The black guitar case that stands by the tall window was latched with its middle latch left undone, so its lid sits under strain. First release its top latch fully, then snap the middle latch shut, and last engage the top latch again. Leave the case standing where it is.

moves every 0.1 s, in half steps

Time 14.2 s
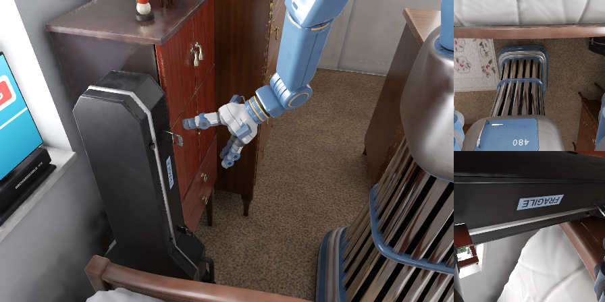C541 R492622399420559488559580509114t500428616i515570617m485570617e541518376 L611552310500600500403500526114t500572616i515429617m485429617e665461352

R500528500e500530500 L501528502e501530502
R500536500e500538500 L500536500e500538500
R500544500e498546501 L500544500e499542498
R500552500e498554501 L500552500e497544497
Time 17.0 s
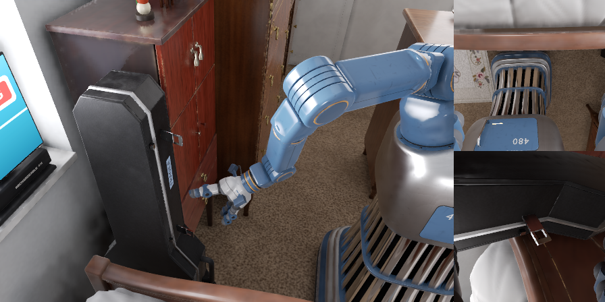C541 R492678399420559489559580509114t500428616i515570617m485570617e541575376 L611608310500600500403500526114t500572616i515429617m485429617e665518353

hold
hold
hold
R508542498499500503500
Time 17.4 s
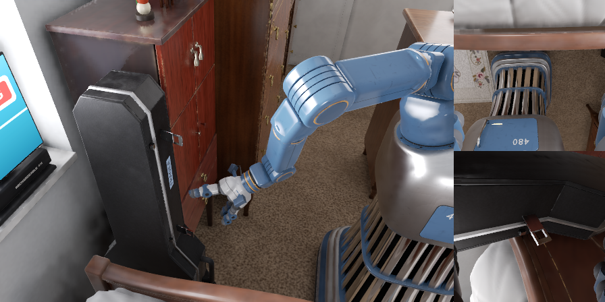C541 R492679399420559488559580509114t500428615i515570617m485570617e541575376 L611609310500600500403500526114t500572616i515429617m485429617e665518352

R513586496
R510600497e500600506
R501592496e503586510
R496576493e517578493
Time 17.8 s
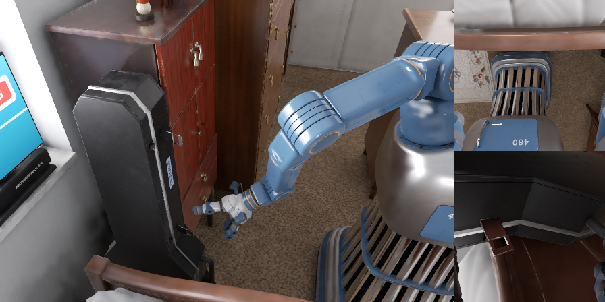C541 R493698398420558488558581509114t500428615i515570617m485570617e541594377 L611609310500600500403500526114t500572616i515429617m485429617e665518352

R493558485e522560482
R488532470e516528484
R483514461500504500500e516508478
R476502453500510500500e524502463
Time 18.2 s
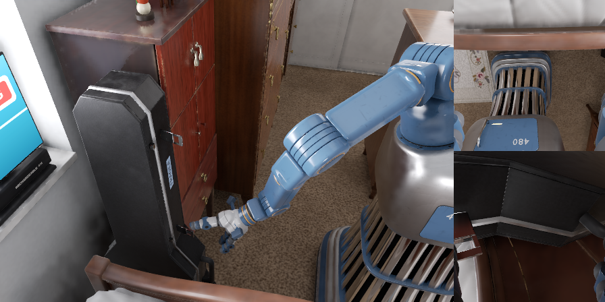C541 R491707393420558489558581508114t500428615i515570617m485570617e545603373 L611609310500600500403500526114t500572616i515429617m485429617e665518352

R471500449500512500500e527500460
R466500452500512500500e520500472
R462498462500510500500e517504480
R463498476500508500500e517510482
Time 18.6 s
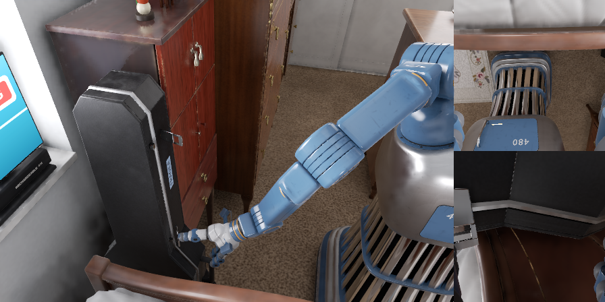C541 R483707382419558496558581503114t500428615i515570617m485570617e550603366 L611609310500600500403500526114t500572616i515429617m485429617e665518352

R468498487500508500500e510510491
R480506498e504512501
R489516504e501520508
R483528512e508540510
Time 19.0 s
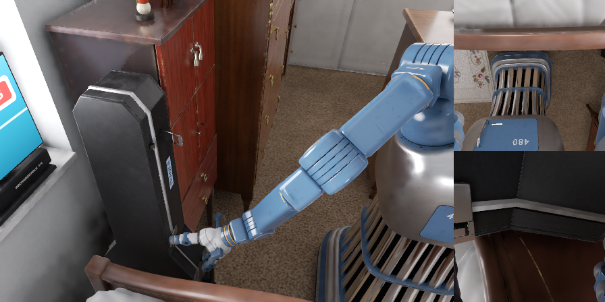C541 R478708381418558498558582501114t500426614i515570617m485570617e552607365 L612609310500600500403500526114t500572616i515429617m485429617e665518352

R478536516499502498500e509546514
R494510508t500506504
R516476503t500510506
R528460502t500510506
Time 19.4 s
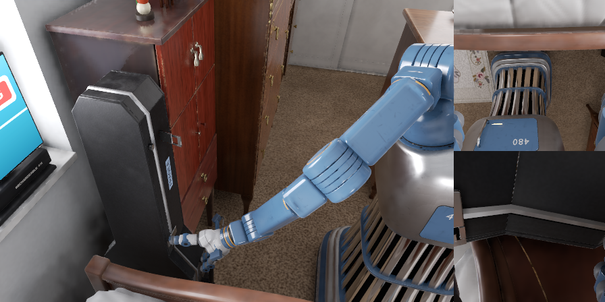C541 R478709381418557499557582501114t500426614i515570617m485570617e554609363 L611609310500600500403500526114t500572616i515429617m485429617e665518352

R529460499t500505503
R517476501t500501500
Rt500498499
hold
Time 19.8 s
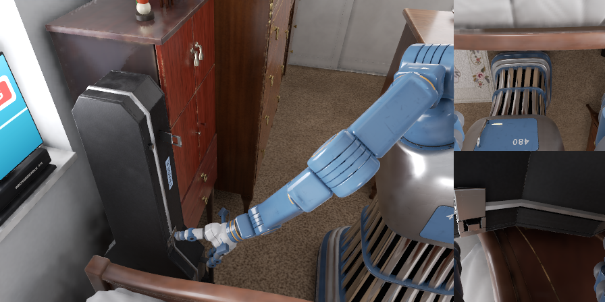C541 R482703381419558499558581500114t500430616i515570617m485570617e554602360 L611609310500600500403500526114t500572616i515429617m485429617e665518352

hold
R506456511501498502500
R511414522501496502500e491422490
R514398525501494502500e488406495
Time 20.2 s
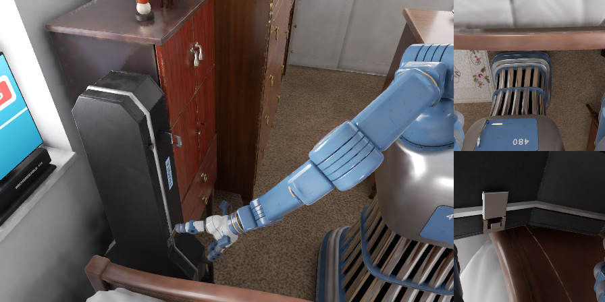C541 R483694384418558498558582501114t500428616i515570617m485570617e554594359 L611609310500600500403500526114t500572616i515429617m485429617e665518352

R514400525e491410499
R514400525499496503500e497408503
R514398523499494503500e502410506
R514402525501496502500e506412511
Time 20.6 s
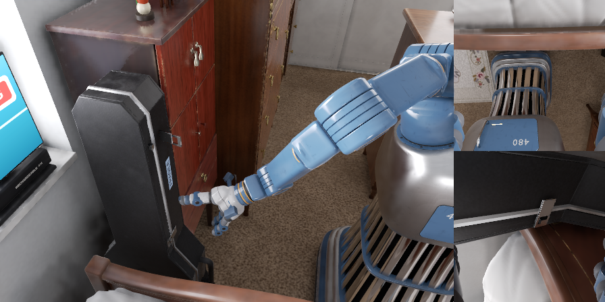C541 R487672389418557495557582503114t500428616i515570617m485570617e553574360 L611609310500600500403500526114t500572616i515429617m485429617e665518352

R512400524501496504500e506408519
R512400524499496504500
R512400525499496503500
R511400522501496502500
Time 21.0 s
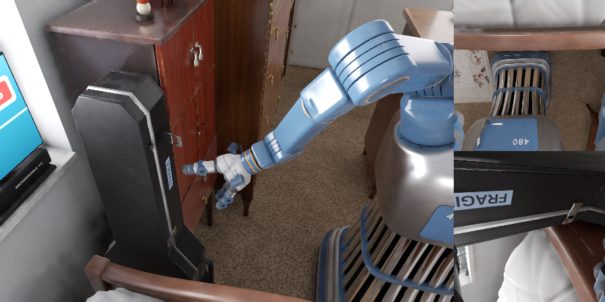C541 R490649394417555492555583505114t500428616i515570617m485570617e555553365 L611609310500600500403500526114t500572616i515429617m485429617e665518352

R506400519501496502500
R498398513500496500500
R493398511499498498500e544392564
R489398506501500496500
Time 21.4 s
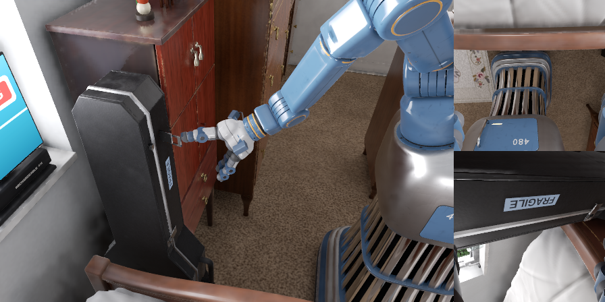C541 R490627397417555490555583506114t500428616i515570617m485570617e564530375 L611609310500600500403500526114t500572616i515429617m485429617e665518352

R485398505501500496500
R478404503501500496500
R470414504501500496500e544448559
R456428506e524470547
